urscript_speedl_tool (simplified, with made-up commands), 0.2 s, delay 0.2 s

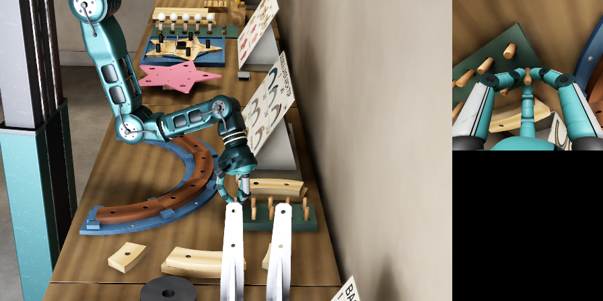R 43 890 1477, 0 100 0, -50 0 87, 8, tips 0 -12 152, 11 6 152, -10 6 152. Base. Camera 1788, 1 45 89, 100 -2 0

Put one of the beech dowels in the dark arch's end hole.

speedl(in_tool([0.003, 0.010, -0.113, 0.00, 0.00, -0.04]), a=5)
rq_move(255)
set_thumb([0.000, 0.000, 0.000])
set_index([0.000, 0.000, 0.000])
set_middle([0.000, 0.000, 0.000])
set_base([0.000, 0.000, 0.00])
